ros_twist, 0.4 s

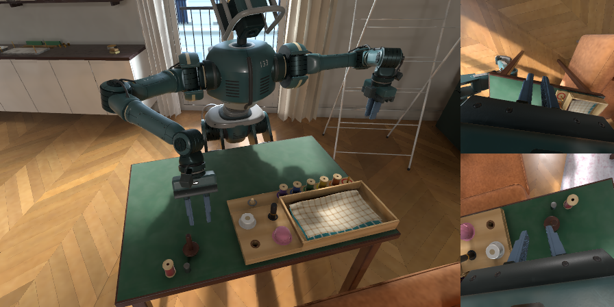R 586 -267 115, 45 -1 -90, -1 -100 1, 34. L 320 424 184, 1 1 -100, 100 1 1, 16. Base. Camera 1037 -274 666, -78 16 -61, 23 97 -3

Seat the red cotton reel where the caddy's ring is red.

right_twist: {linear: {x: 0.106, y: -0.165, z: -0.012}, angular: {x: -0.01, y: -0.13, z: -0.36}}
right_gripper: {position: 0.034}
left_twist: {linear: {x: 0.000, y: 0.000, z: 0.000}, angular: {x: 0.00, y: 0.00, z: 0.00}}
left_gripper: {position: 0.016}
cmd_vel: {linear: {x: 0.000, y: 0.000}, angular: {z: 0.000}}
